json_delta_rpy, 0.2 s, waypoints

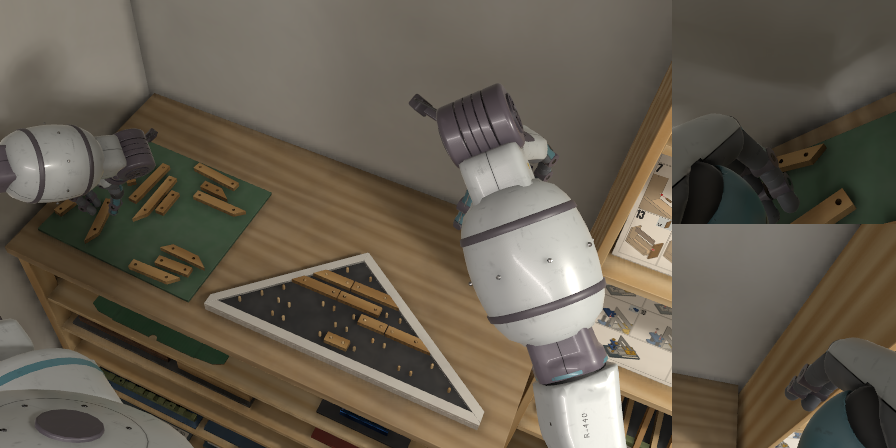R 716 61 569, 0 0 -100, 100 0 0, 119, tips 21 -14 152, 30 130 154, 6 130 155. L 366 830 71, -1 1 -100, 62 -79 -1, 25, tips 22 -35 153, 33 -81 155, 9 -81 155. Base. Camera 54 -342 1391, 41 48 -78, 78 -62 3

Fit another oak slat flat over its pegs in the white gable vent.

{"right": {"position": {"x": 0.4, "y": -0.5, "z": -0.2}}, "left": {"position": {"x": -6.6, "y": 12.5, "z": -0.2}, "rotation": {"roll": 0.1, "pitch": 0.2, "yaw": 2.4}, "thumb": {"thumb_x": -0.1, "thumb_y": 0.6, "thumb_z": 0.0}, "index": {"index_x": 0.0, "index_y": 0.1, "index_z": 0.0}, "middle": {"middle_x": 0.0, "middle_y": 0.2, "middle_z": 0.0}}, "base": {"forward": 0.0, "left": -0.1, "turn_left": 0.0}}
